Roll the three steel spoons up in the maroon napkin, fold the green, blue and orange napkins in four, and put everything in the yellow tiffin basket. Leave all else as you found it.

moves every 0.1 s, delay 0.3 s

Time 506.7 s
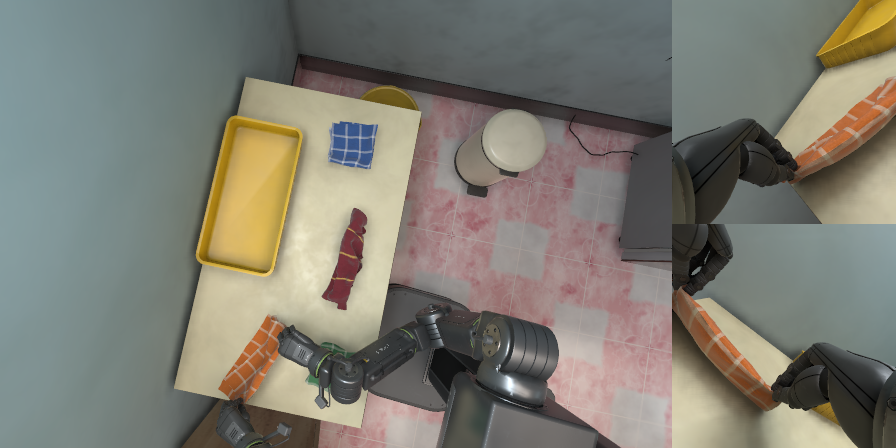C585 R467733199466593516416462538000t512535605i518541605m503540606r489538602l477540592e563740207 L440732161486599509583517446000t508466605i519462604m503456606r490462602l477460592e482669074

R491488515500489502500 L503487509499492499500
R491487515500489501500 L503487509499493499500e494492513
R492487515500490501500 L503486508500493499500t505482494e495491511
R492486514500490501500e488492531 L503486507500493498500
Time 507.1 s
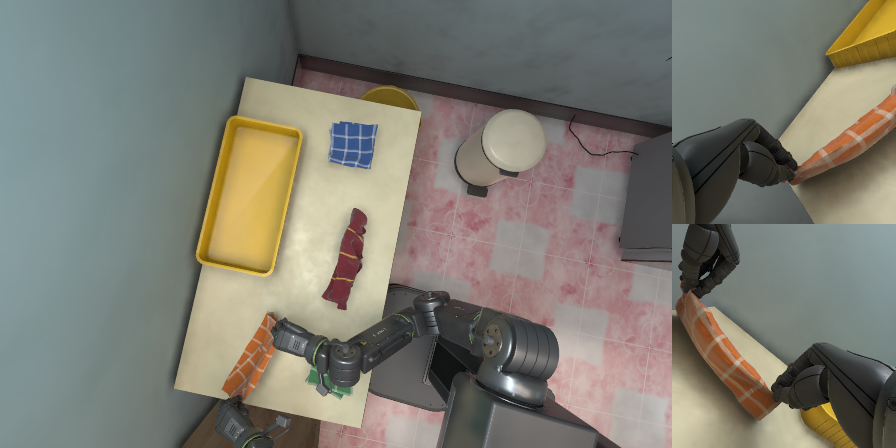C585 R465730203463592512412461528000t512535605i518541605m503540606r489538602l477540592e561739214 L440728164486599507587516453000t509466605i519462604m503456606r490462602l477460592e480667078

R492486514500491501500e487490536 L504486507500493498500
R493485514500492501500e486489535 L503486507499494499500
R493485514500493500500 L503486507499495499500
R494484513500493500500 L503486506499495499500
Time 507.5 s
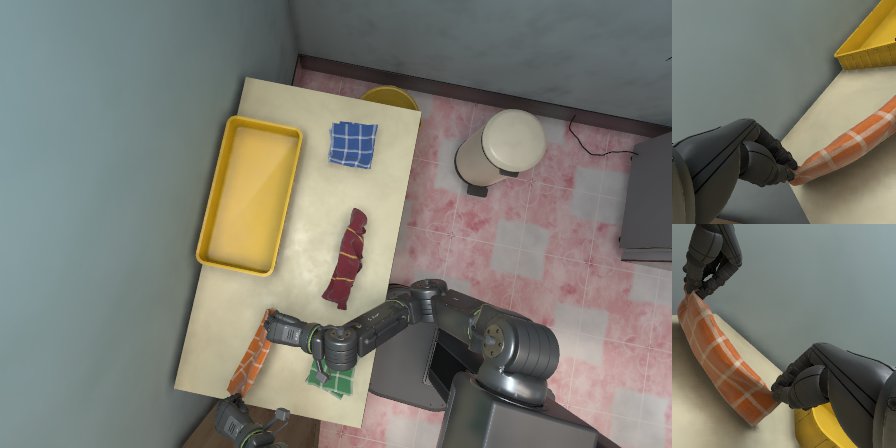C585 R461726208461592507410460516000t512535605i518541605m503540606r489538602l477540592e558738222 L441724166487599506591514461000t509466605i519461604m503456606r490462602l477460592e479665081

R494483512500494500500 L504486506499495499500
R494483511500494501500 L504486506499495499500
R494483511500495501500i497482491 L504486506500495499500
R495484510500496500500 L503487506500495499500e498489509
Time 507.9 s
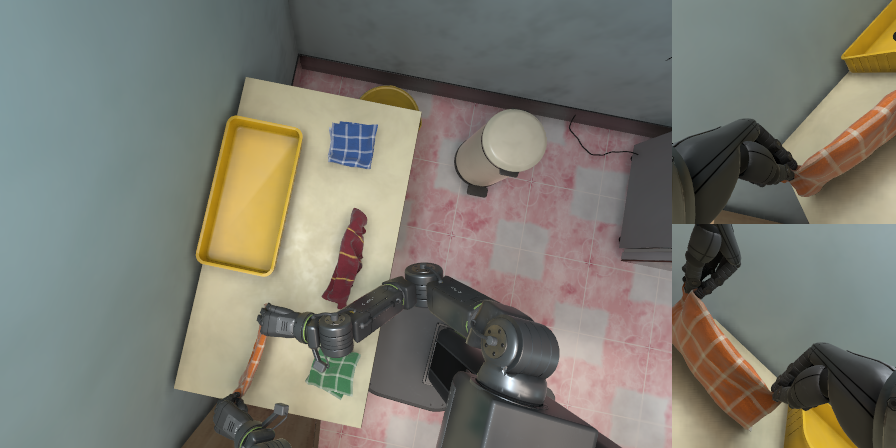C585 R458721212460592504409460509000t512536605i518541605m503540606r489538602l477540592e554734232 L442719169488599504593512467000t509466605i519461604m503456606r490462602l477460592e477662085

R496485508500496500500e490492509 L503488505500496499500e498487509
R497488507 L502490504500497499500e499485508
R498491505 L502492502e499488508
R499495503500499500500 L502496501500498500500e499493506
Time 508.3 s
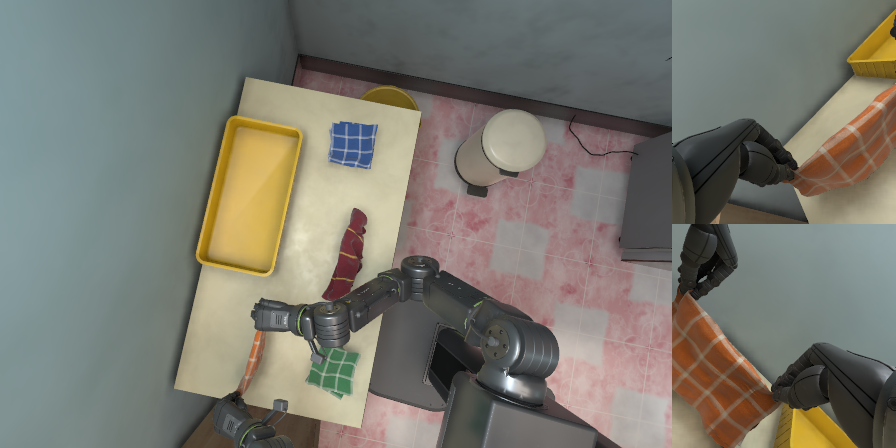C585 R456716215460591501409460504000t512535605i518540605m503540606r489538602l477540592e550732236 L443715171489599503595511472000t509466605i519461604m503456606r490462602l477460592e477660087

R500497501500499500500 L501497500500499500500e500496502
hold
hold
hold
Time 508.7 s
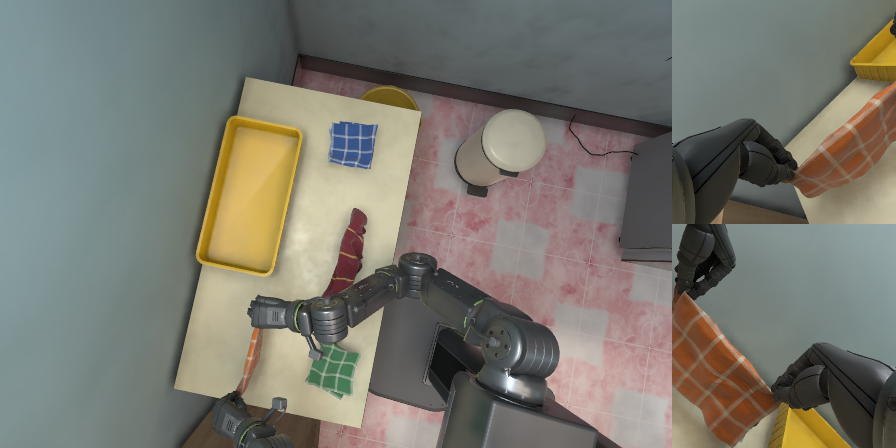C585 R455713217460592501408460502000t512536605i518540605m503540606r489538602l477540592e548730238 L443713172490599503596510474000t509466605i519461604m503456606r490462602l477460592e476656090

hold
hold
hold
hold
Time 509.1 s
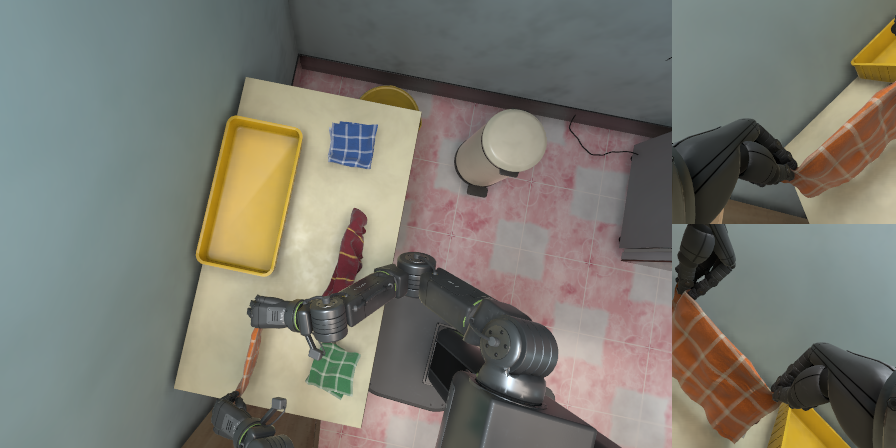C585 R455713217460592500408460501000t512536605i518540605m503540606r489538602l477540592e548730239 L443713171490599503596510474000t509466605i519461604m503456606r490462602l477460592e476655090

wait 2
R501502500 L501503499
R501506500 L501506499
R500511500500501500500 L500511500
R500514500 L500514500
R501515500 L501516500
R503516500500501501500 L503516500
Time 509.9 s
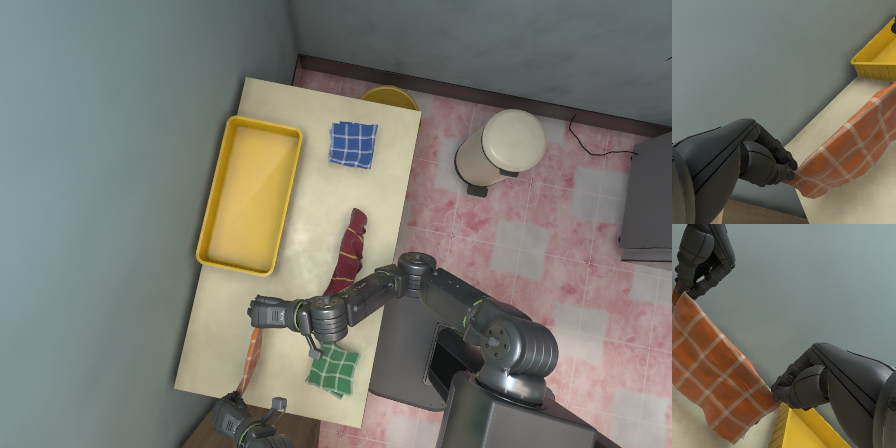C585 R455713217460592500408460501000t512536605i518540605m503540606r489538602l477540592e548730238 L443713171490599503596510474000t509466605i519461604m503456606r490462602l477460592e476656090

R505516499 L505516499
R507515498 L508515498
R509514497 L510514497500500501500
R511513497500500499500 L511513497
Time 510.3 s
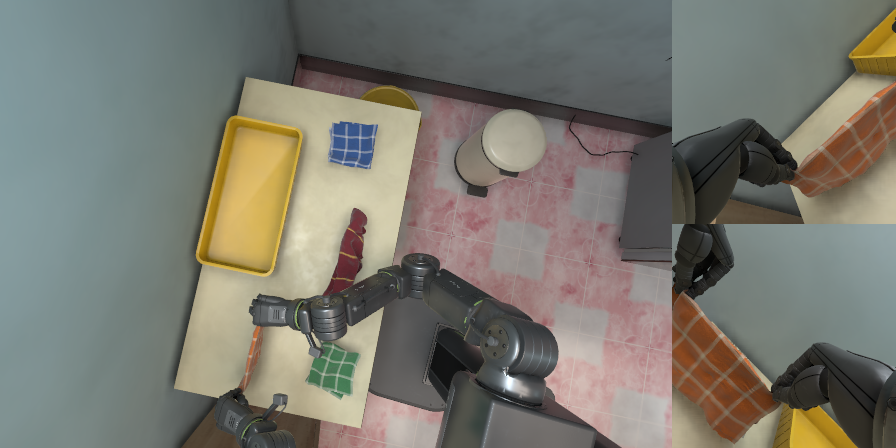C585 R455719217460592501408460502000t512536605i518540605m503540606r489538602l477540592e551732238 L443719171490599502596510474000t509466605i519461604m503456606r490462602l477460592e476659090

R512513497 L512512497e499506500
R513512497500501499500e515502498 L513512497500500501500e500505500
R514511497 L514511496500500502500e499506500
R514512496500501499500 L514511496501500502500e500506499
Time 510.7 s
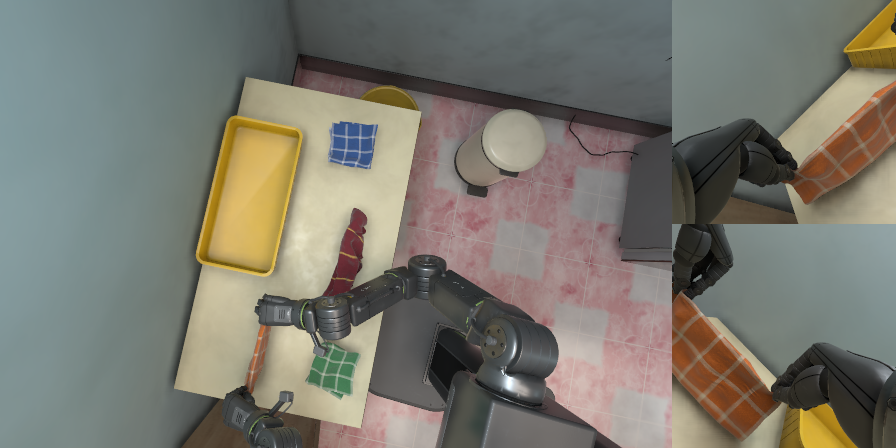C585 R457724216459591501409459503000t512536605i518540605m503540606r489538602l477540592e556734237 L445724171490599503596511474000t509466605i519461604m503456606r490462602l477460592e476662090

R514510497 L514511496e501507499
R514510496 L514511497501500501500
R514510496500500499500 L514511497
R514511496 L514510496500500502500
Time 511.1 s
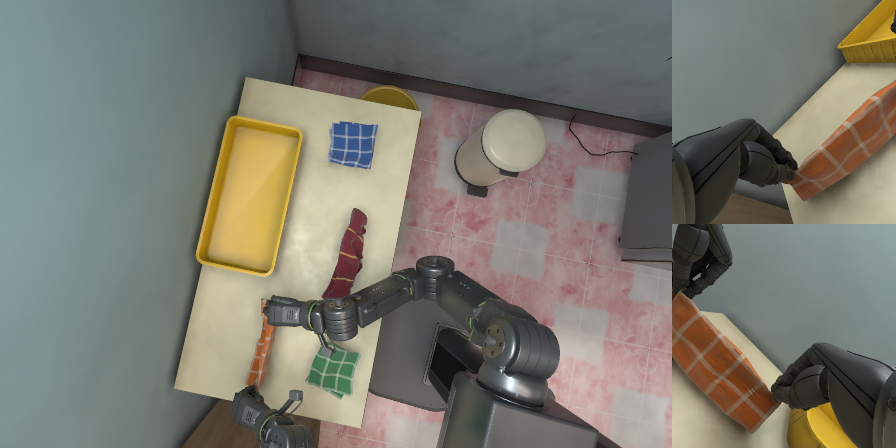C585 R461728215460592501408460504000t512536605i518540605m503540606r489538602l477540592e561735236 L449728170488599503596512474000t509466605i519461604m503456606r490462602l477460592e476664090

R513511496 L514510496
R514510496500500499500 L514510496500500502500
R514510496 L515510496
R514510497 L515510497501500502500
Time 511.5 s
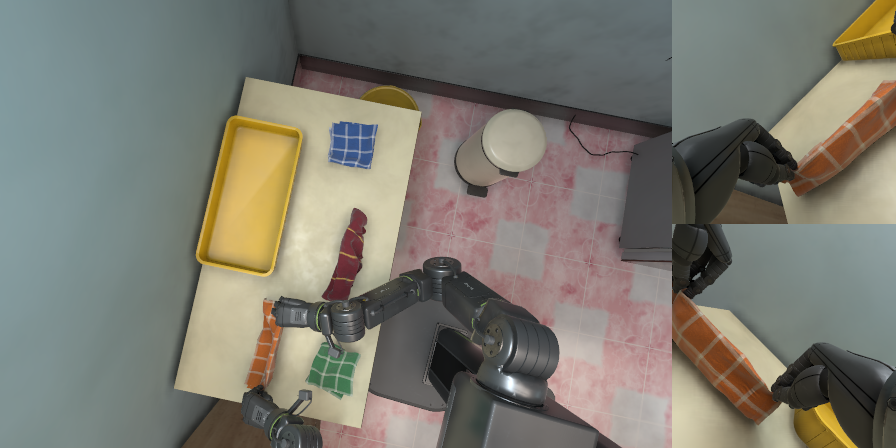C585 R466731214461592501408461504000t512536605i518540605m503540606r489538602l477540592e566736236 L453731169487599504596514474000t509466605i519461604m503456606r490462602l477460592e476666089

R514511497 L515511497
R514511496 L514511497
R514511496500500499500 L514511496500500501500
R514511496 L514511496500500502500e500507503
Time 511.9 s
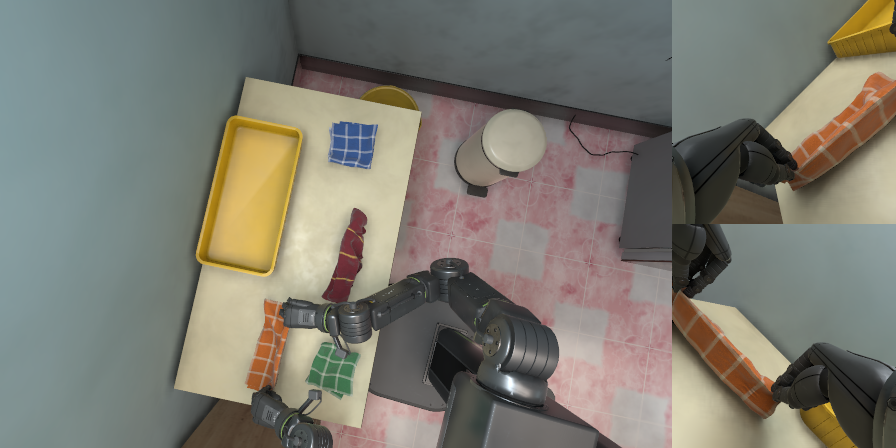C585 R470735213462593501408462504000t512536605i518540605m503540606r489538602l477540592e571737235 L458735167485599504595516474000t509466605i519461604m503456606r490462602l477460592e476669089

R513511497 L514511496e499503505
R513511497 L513511497500500502500e497496511
R512510497 L512510497500500502500e496492512
R511509497 L511509497e495486516
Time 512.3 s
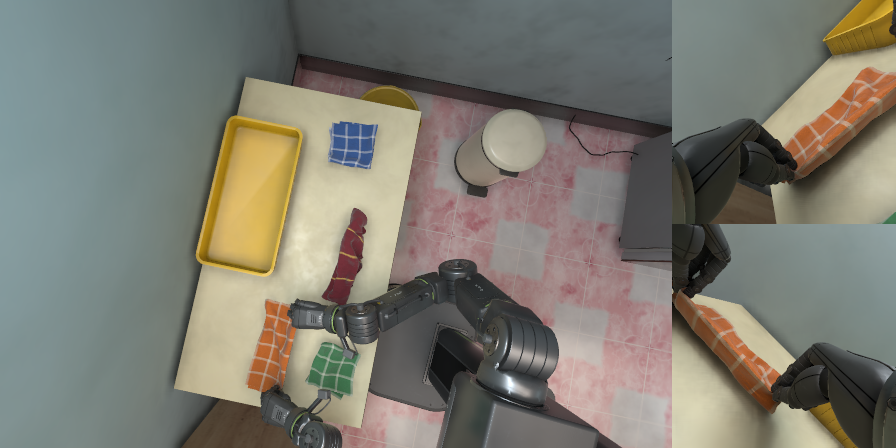C585 R474738212463593502407463504000t512536605i518540605m503540606r489538602l477540592e577737234 L462738166483599504595517475000t509466605i519461604m503456606r490462602l477460592e476672089

R509507498 L509507497501500501500e496487513
R507505498 L507505498501500501500e497490511
Le498493507
R502501499 L502501499
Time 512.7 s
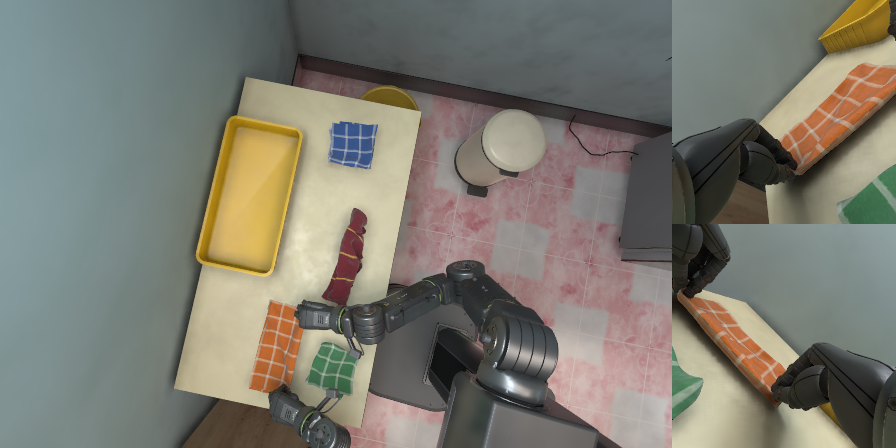C585 R478742211463593502407463504000t512536605i518540605m503540606r489538602l477540592e582738234 L466742165481598504595519475000t509466605i519461604m503456606r490462602l477460592e475671092

hold
hold
hold
Rt505530484i497483491 Lr499499500
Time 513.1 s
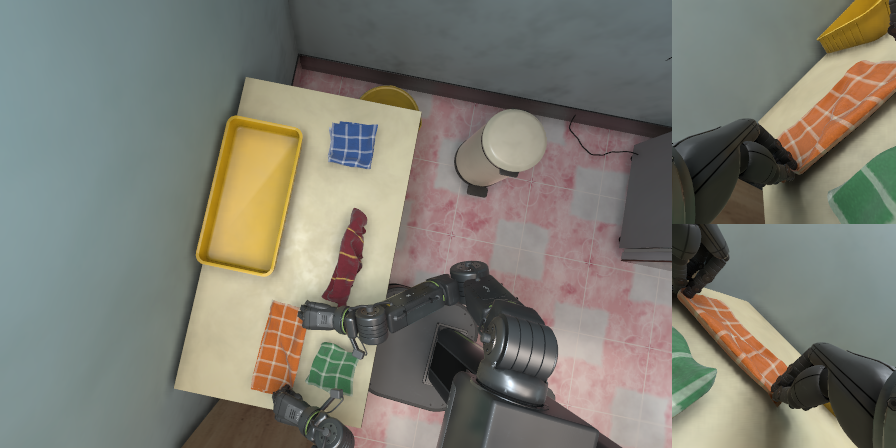C585 R480743210463593502407463504000t512536605i518540605m503540606r489538602l477540592e584737233 L467743165480598505595521475000t509466605i519461604m503456606r490462602l477460592e475668095

Rt503520490i498491496m501497497r499506501l499504500 L501499500t505490496i499501499m500501498r499494501l499496500
R501499500t502500497i499506500m500511500r499512501l497515501 Lt504504499i500488502m500492499r499489501l498486501
Rt501485500i500517501m500519501r499518501l498520501 L502499500t504513499i500483501m500486499r500481501l499482500
Rt502481501i501518501m500515500r500517500l500514500 Lt504516500i500484501m500487500r500487500l501484500
Rt502483501i501515500m500510499r501509499 Lt501512500i499488500r501493499l501491499
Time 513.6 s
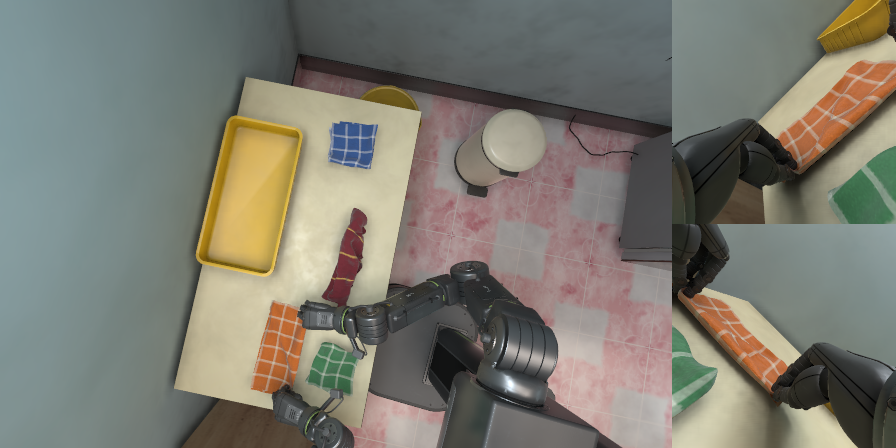C585 R480743210463593502407463504000t512536605i518541605m503541606r489539602l477541592e584737233 L467744165480598505595520475000t509466605i519461604m503455606r489460602l477459592e475668095

Rt500493500i500506499r501505499l502504499 Lr501495499l501495499
Rt500499500i500501499m500501499l501503499
Lr500497500
hold
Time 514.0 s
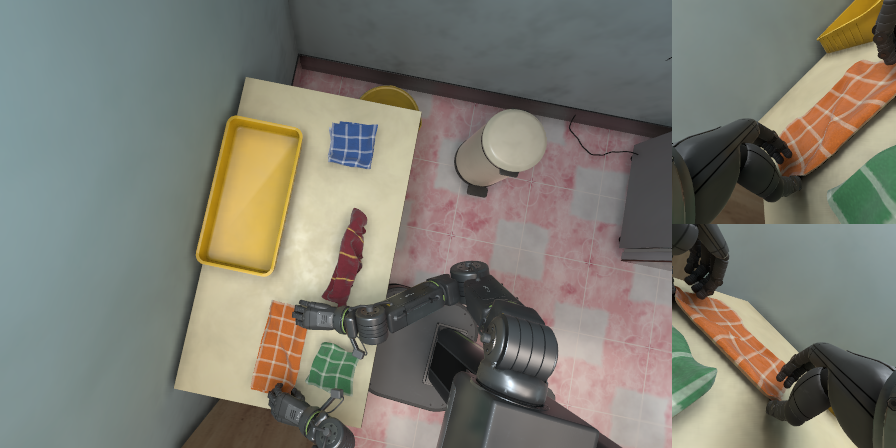C585 R480743210463593501407463504028t513518605i518560606m503559606r489558602l476559593e584737233 L468743165480598505595520475026t513480604i518442606m503441605r489444602l477440592e475668095

Li500501500
hold
R502499499 L501498500
Le499495502
R502498499 L502498499
R502498500 L502498499
R502498500 L502498499e499494502
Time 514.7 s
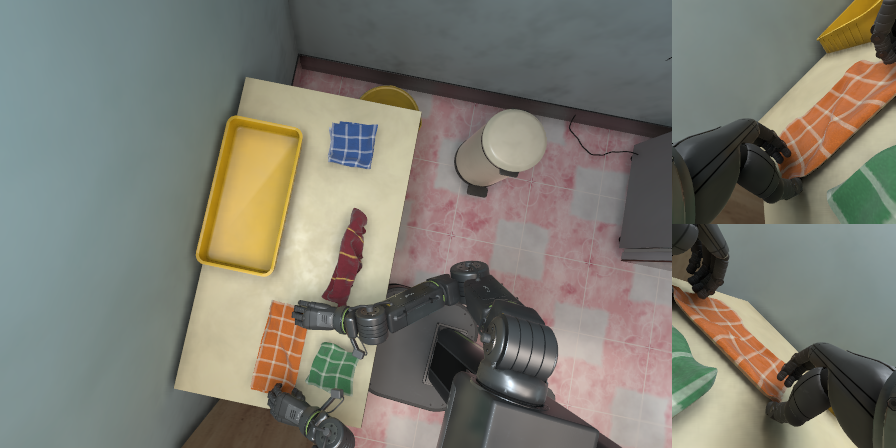C585 R480743210463593502407463504028t513519605i518560605m503560605r489560602l477562592e584737233 L468743165480598505595520475028t513482604i518441606m503440606r490440602l477438592e475668095

R502498500 L502498499
L502498500
R502498499 L502498500
hold
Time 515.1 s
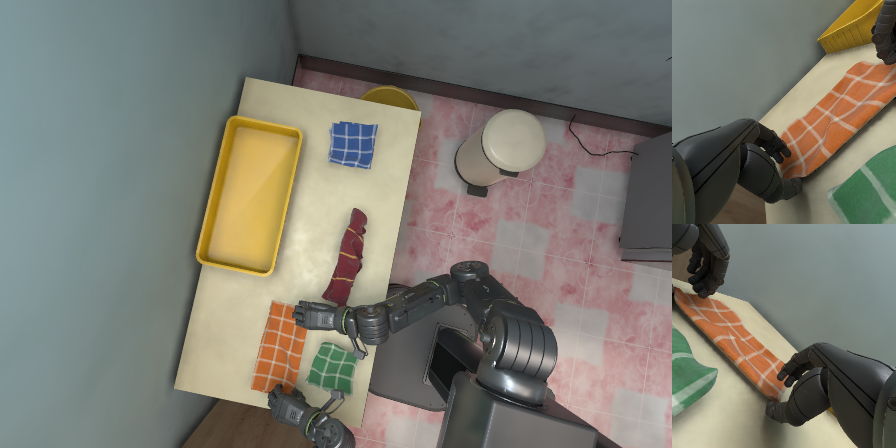C585 R480743210463593501407463504028t513519605i518560605m503560605r489560602l477562592e584738233 L468743165480598505595520475028t513482604i518441606m503440606r490440602l477438592e474666096

hold
Le499495502
L501499500
hold
hold
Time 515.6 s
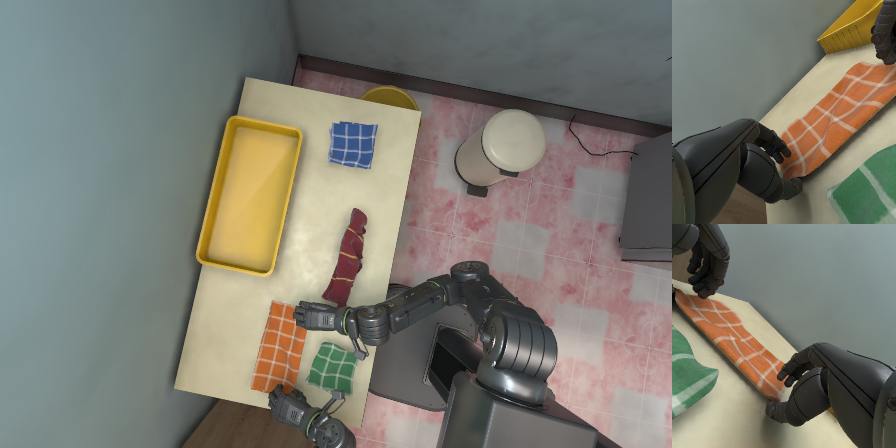C585 R480743210463593502407463504028t513519605i518560605m503560605r489560602l477562592e584738233 L468743165480598505595520475028t513482604i518441606m503440606r490440602l477438592e474665096

R501499500
hold
hold
R501495500500499499500 L501495499499502499500
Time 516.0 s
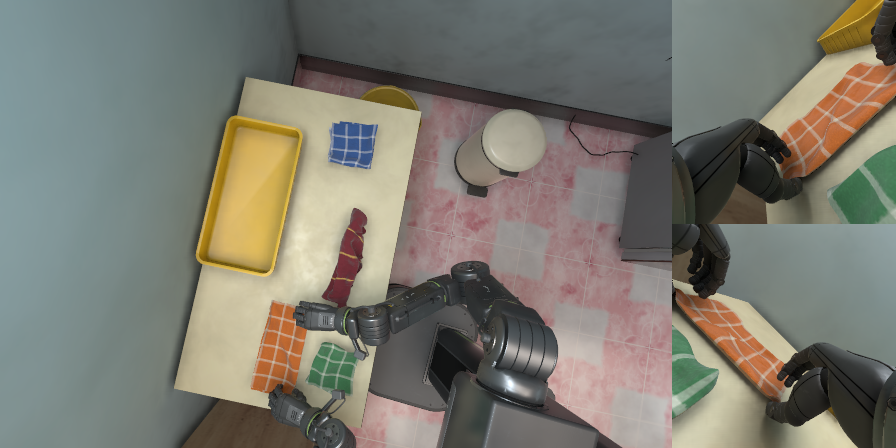C585 R480742210463593501407463504028t513519605i518560605m503560605r489560602l477562592e584737233 L468742165480598505595520475028t513482604i518441606m503440606r490440602l477438592e474664097

R502490501500497498500 L502490499499503498500
R502486501500496497500 L502486498499504497500
R503485501500495496500 L502485498499505496500
R502485500500495496500 L502485498499505496500
R503486500500495496500 L502486498499505496500
R502490500
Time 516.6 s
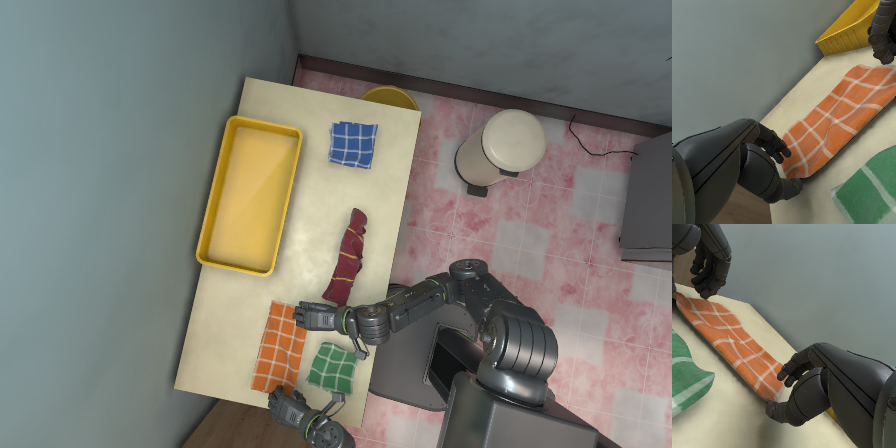C585 R481740210465594501406465502028t513519605i518560605m503560605r489560602l477562592e583737235 L469740164482598505594519472028t513482604i518441606m503440606r490440602l477438592e474662096

hold
R501497500500499499500 L501498500
hold
L501499500
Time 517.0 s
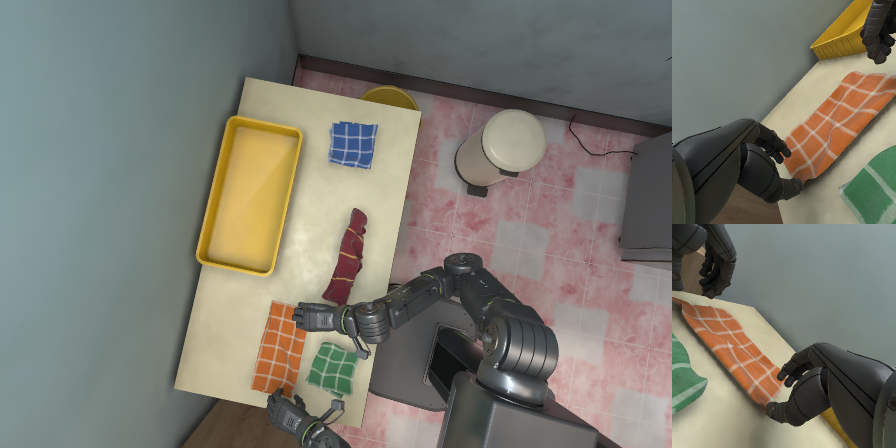C585 R481736210469595499405469497028t513519605i518560605m503560605r489560602l477562592e579736239 L469736164487599505593514467028t513482604i518441606m503440606r490440602l477438592e475658092

hold
R499499500500498500500t500495500i500505500m500506500r500505500l500505500 L501499500500503500500t500505500i500494500m500495500r500494500l500495500
R497498500500495500500t500489500i500511500m500511500r500511500l500511500 L501498500500506500500t500510500i500489500m500489500r500489500l500489500
R494496501500490499500t500487500i500513500m500513500r500512500l501511500 L500496500499512499500t500513500i500487500m500487500r500488500
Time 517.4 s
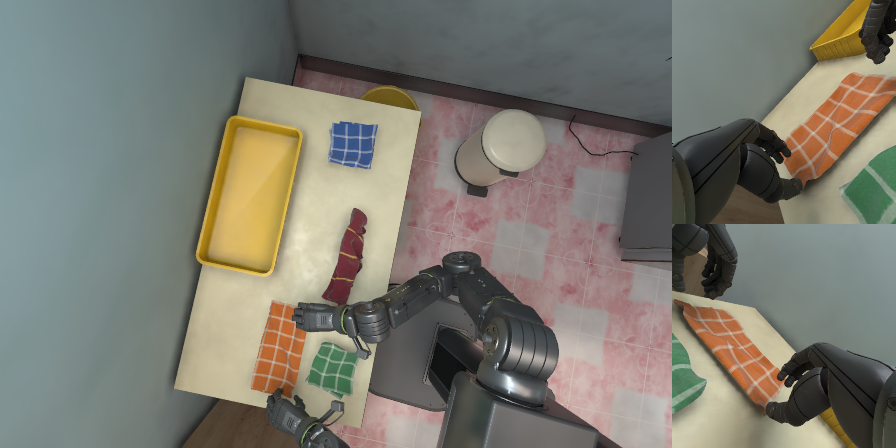C585 R482735210470595499405470496028t513519605i518560605m503560605r489560602l477562592e578736239 L469736164487599505593514467028t513482604i518441606m503440606r490440602l477438592e476657092

R491494502500485498500r500509500 L500494500499517499500t500509500r500491500l501494500e506495479
R488493503500482497500 L500493501499521499500e508499473
R486493502501480497500l500502500 L500493501500522499500e510505470
R486493501501480497500 L500493502500523499500e510505472
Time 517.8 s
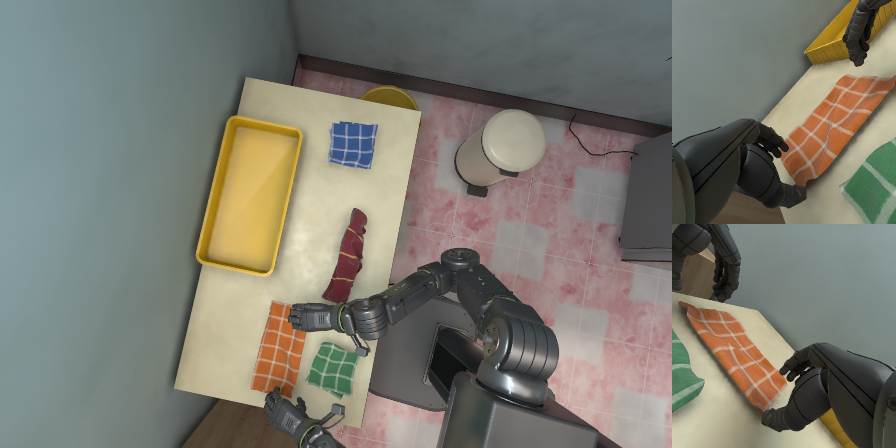C585 R480735210470595497405470490051t512508605i518571605m503571605r489571602l477573592e577735241 L469735164488599505590513459050t513492604i518429606m503429606r490429602l477428592e476657090

R485493500501480497500 L500493502500523499500e510504476
R485494499501480497500 L500493504499524499500e507498484
R484495498501480496500 L501495505499523499500e505495489
R484495495501479497500e470480514 L501496507499523498500e503494495
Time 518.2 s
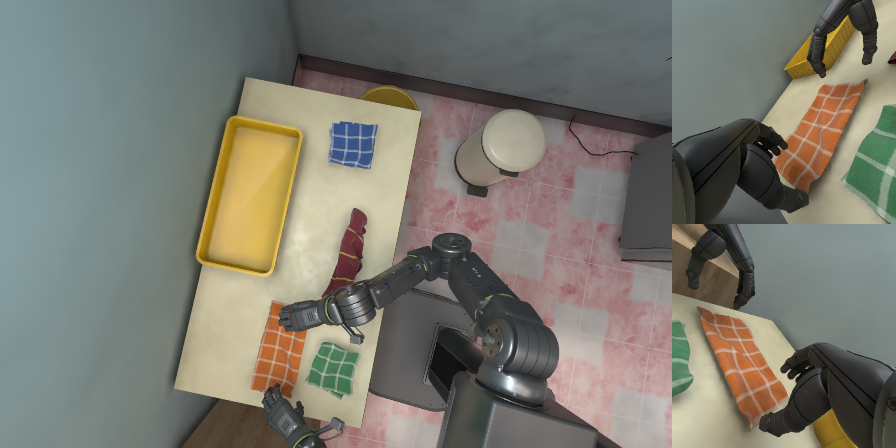C585 R476733211475597492409474469056t513505605i518574605m503574605r489574602l477575592e569730250 L469733165491599507578511438055t513495604i518427606m503426606r490426602l478427592e479657082

R483496494502479497500e467479516 L502498508499523498500e501492501
R482497492502480497500e466478513 L501497510498523499500e499489506
R482498490503480497500e465478509 L502498512498524499500e497487512
R482499489503480496500e465478505 L502499513498524499500e495485517
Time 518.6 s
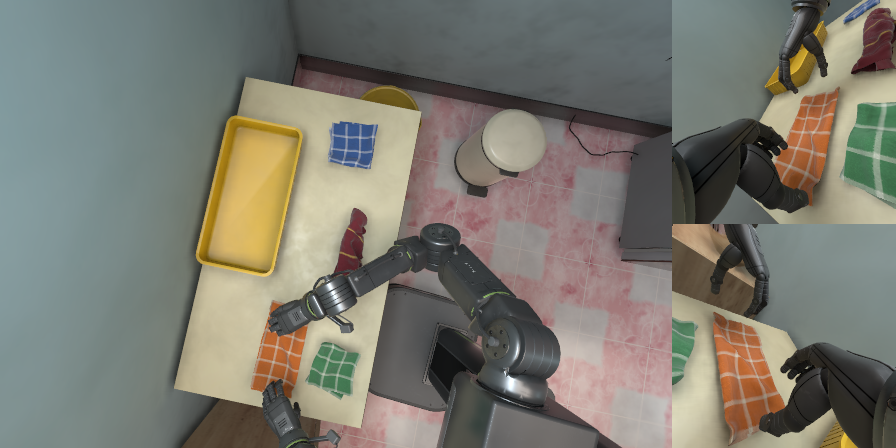C585 R471732210481598489416478451056t513505605i518574605m503574605r489574602l477574592e560725255 L469732166494600507561510422055t513495604i518427606m503426606r490426602l478427592e481656077

R483500488503480496500e464477503 L503500514498524499500e494483523
R483501487503480497500e464476501 L503501515498523499500e494478530
R484503485504480497500e465476499 L504503516498523499500e494470542
R485504484504481497500e466476496 L502504516498522500500e495470546
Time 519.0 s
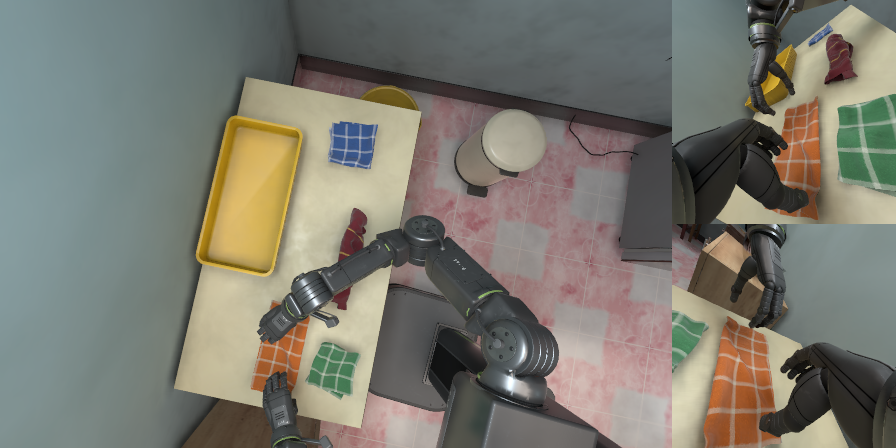C585 R465731207489599488430484430056t513505605i518574605m503574605r489574602l477574592e549718259 L470731170498600506535506407055t513495604i518427606m503426606r490426602l478427592e480652080

R487505484505482497500e468478493 L501504517498521501500e495487535
R488506484505483498500e469480490 L501505517499520501500e493516515
R488508482505483498500e469481486 L503508519499521501500e491539503
R488510480506483498500e469480484 L505511519499521500500
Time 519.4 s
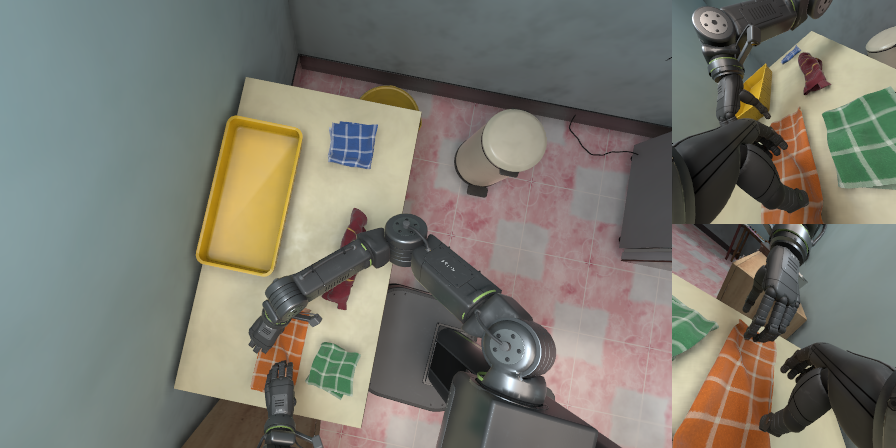C585 R459733202495599491447489416056t513505605i518574605m503574605r489574602l477574592e538710259 L470733175500600503510503401055t513495604i518427606m503426606r490426602l478427592e478644091

R489513480505484498500e472483482 L506514519499520500500
R492516482504487499500e478489482 L506516518499516500500
R495515487503492499500 L506515515499511500500
R498512490502495500500 L505513511500507500500
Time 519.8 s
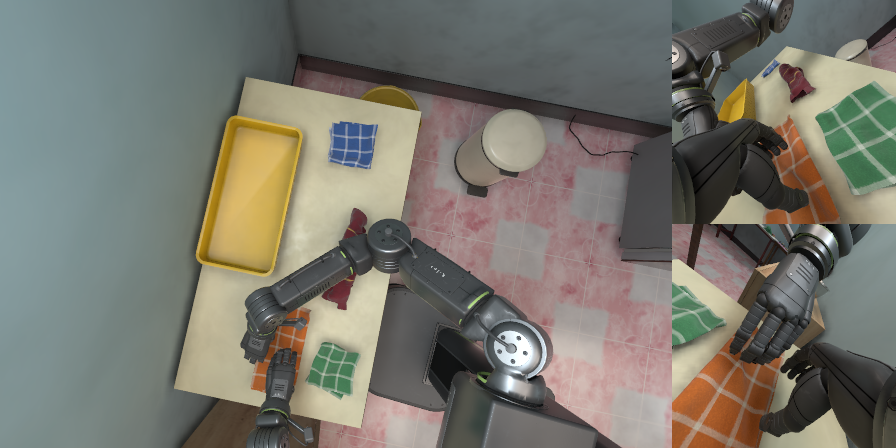C585 R455736196499600496465496407056t513505605i518574605m503574605r489574602l477574592e528703255 L471735181500600501487501401055t513495604i518427606m503426606r490426602l478427592e476651095

R499507494 L503508506
L502504503
hold
hold
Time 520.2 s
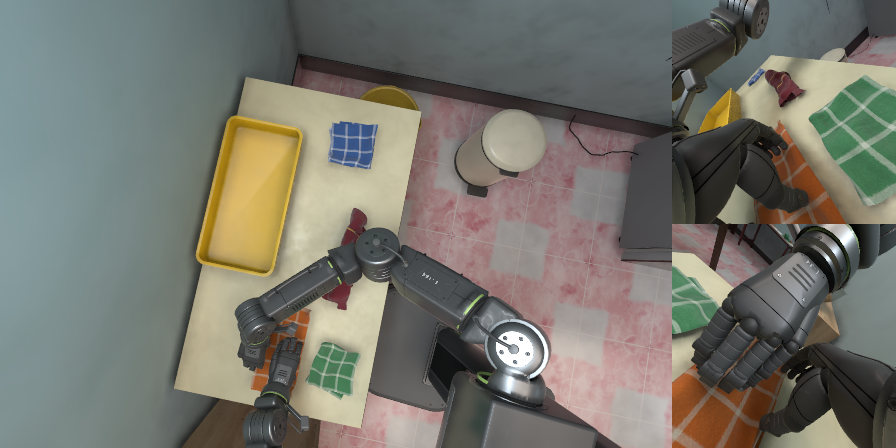C585 R453741192501600499474500403056t513505605i518574605m503574605r489574602l477574592e522701250 L472740186500600500475501403055t513495604i518427606m503426606r490426602l478427592e474660100

hold
R501503500 L501503500
R501506500 L501506499
R501509500 L501509499
R501510500 L501511499
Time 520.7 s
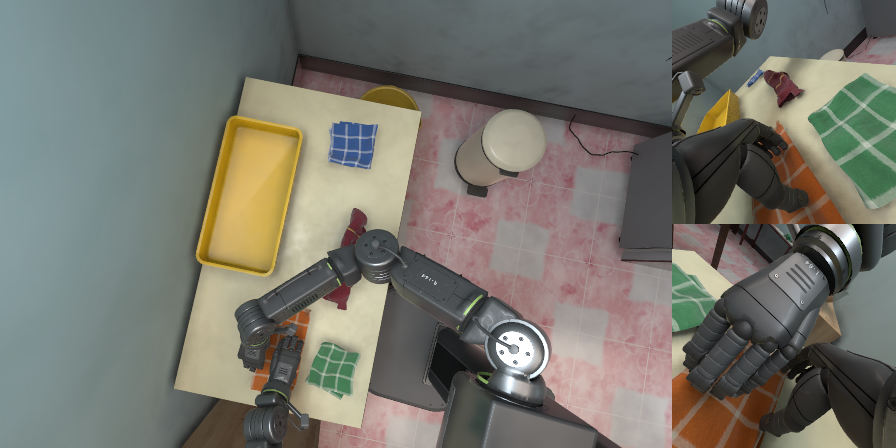C585 R453741192500600500475500403056t513505605i518574605m503574605r489574602l477574592e522701249 L472741187500600501474501403055t513495604i518427606m503426606r490426602l478427592e474662100

R501510500 L501511500
R501510500 L501510500
R501507500 L501507500
hold
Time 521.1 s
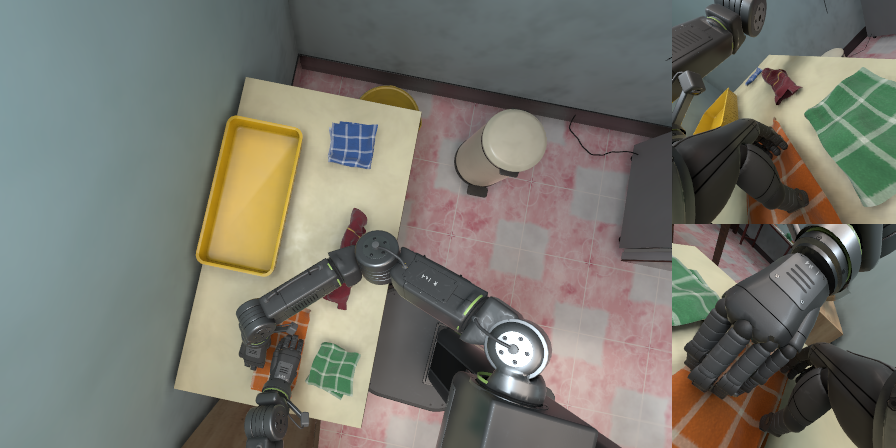C585 R453744192500600500475500403056t513505605i518574605m503574605r489574602l477574592e522702249 L472744186500600501474501403055t513495604i518427606m503426606r490426602l478427592e474663100

hold
Lm501500500
hold
Rt500501500
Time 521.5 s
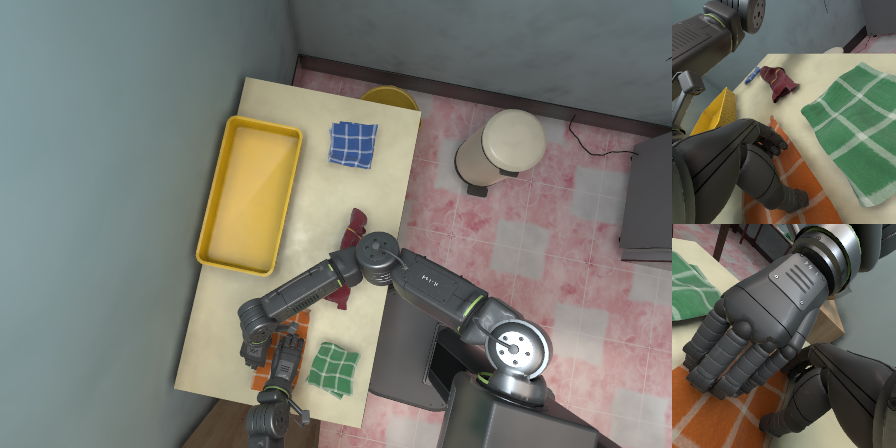C585 R453746192500600500475500403057t512504605i518574605m503574605r489574602l477574592e522703248 L472746187500600501474501403056t513495604i518427606m503426605r490426602l478427592e474665101

Rt500505500i500494501m500495501r500495500l500496500 Lt500494500i500503499m500505500r500505500l499504500
Rl500496500
Ri500495500r500495500l499498499 Li500504500m500505500r500505500l499504500
Rt500505500m500495500r500495500 Lt500494500i500506500m500505500r500505500l500504500
Ri500496500m500495500r500495500 Lm500505500r500505500l500504500
Rt500505500i500495500m500495500r500495500l500497499 Lt500494500i500505500m500505500r500505500l500504500
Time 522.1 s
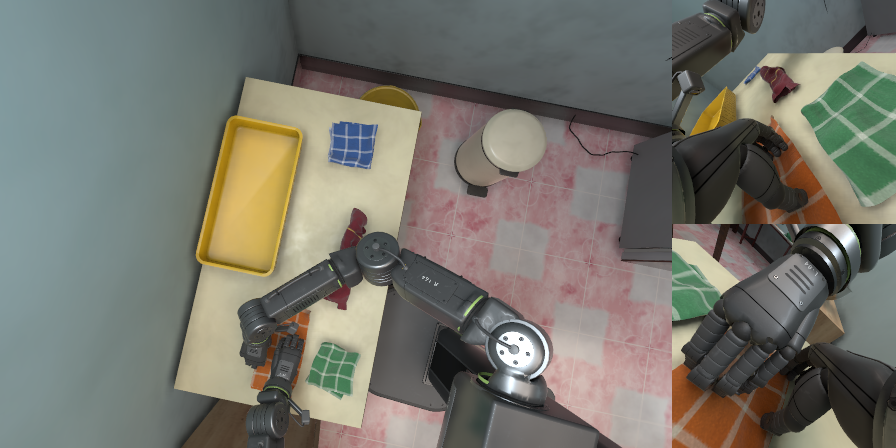C585 R453746191500600499475499403050t512507605i518570606m503570605r489570602l478569593e522703248 L472746187500600501474501403051t513493604i518430605m503430605r490430602l477431592e474665101

Ri500495500m500495500r500495500l500494500 Li500505500m500505500r500505500l500504500
Rt500505500i500495500m500495500r500495500l500494500 Lt500495500m500505500r500505500l500505500
Rt500505500i500494500m500495500r500495500l500494500 Lt500495500i500505500m500505500r500505500l500505500
Ri500494500m500495500r500495500l500494500 Lt500495500i500504500m500504500r500505500l500505500
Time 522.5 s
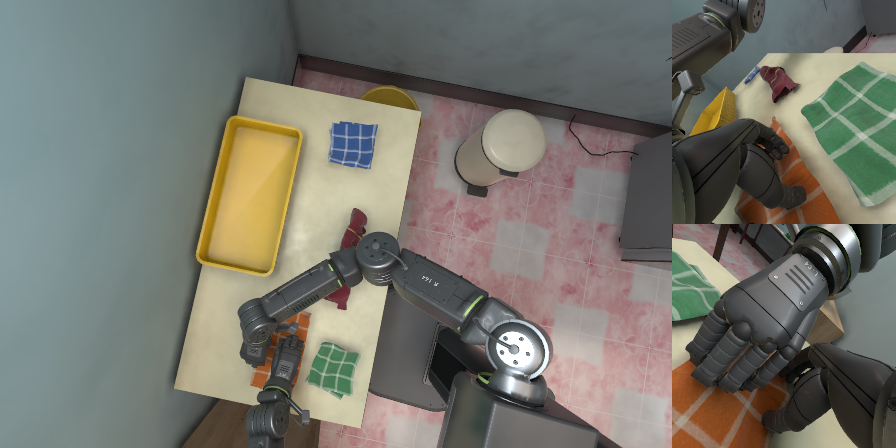C585 R453746191500600499475499403043t512510605i518566606m503565605r489564602l477568591e522703248 L472746187500600501474501403042t512490604i518435605m503435605r490436602l477435592e474665101

Rt501505500i500494500m500495500r500495500l500494500 Lt500495500i500504500m500504500r500505500l500505500
Rt501505500i500494500m500495500r500495500l500495500 Lt500494500i500504500m500504500r500505500l500505500
Rt501506500i500494500m500495500r500495500l500495500 Li500504500m500504500r500505500l500505500
Rt500506500i500493500m500495500r500495500l500495500 Lt500494500i500504500m500504500r500505500l500506500
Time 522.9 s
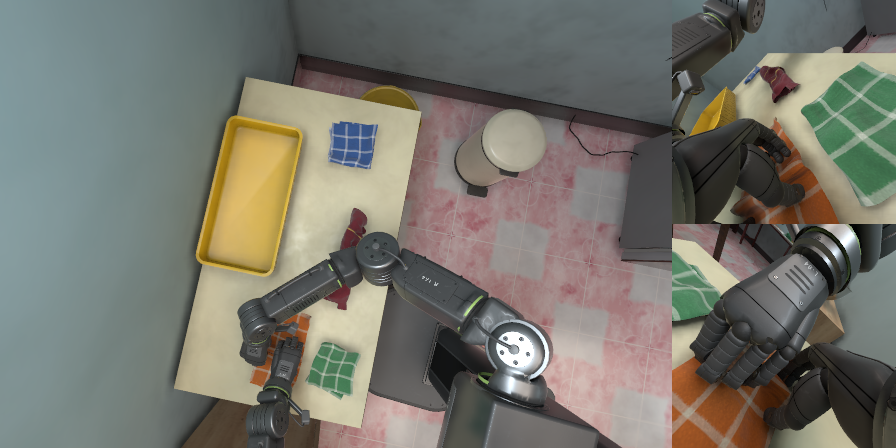C585 R453746191500600499475499403034t512513605i518560606m503559605r489558602l477560591e522703248 L472746187500600501474501403034t512488604i518441605m503441605r490442602l477442592e474665101

Rt500506500i500493500m500495500r500495500l500495500 Lt501494500i500504500m500504500r500505500l500506500
Rt500506500i500493499m500495500r500495500l500495500 Lt501494500i500504500m500505500r500505500l500506500
Rt500506500i500492499m500495500r500495500l500495500 Lt501494500i500505500m500505500r500505500l500506500
Rt500507500i500493500m500495500r500495500l500495500 Lt501493500i500505500m500505500r500505500l501506500
